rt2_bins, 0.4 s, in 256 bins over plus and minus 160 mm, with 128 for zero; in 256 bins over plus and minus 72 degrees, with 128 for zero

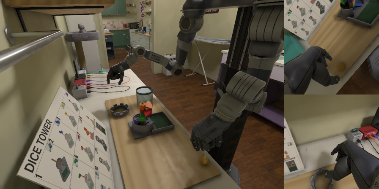R 541 -244 181, 36 53 -76, 82 -57 0, 35, tips 15 12 124, 15 81 126, 6 43 74, -10 40 66, -21 39 59. L 309 274 100, -24 8 -97, -92 30 26, 35, tips 15 -12 124, 15 -81 125, 6 -44 74, -10 -40 66, -21 -39 59. Base. Camera 628 560 502, -27 -85 -46, -95 32 -4

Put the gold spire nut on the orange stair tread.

0 128 128 128 128 128 128 162 128 128 128 128 128 128 128 128 128 128 128 128 128 128 128 128 128 128 128 128 128 80 128 143 128 132 113 129 127 105 162 128 128 128 128 128 128 128 128 128
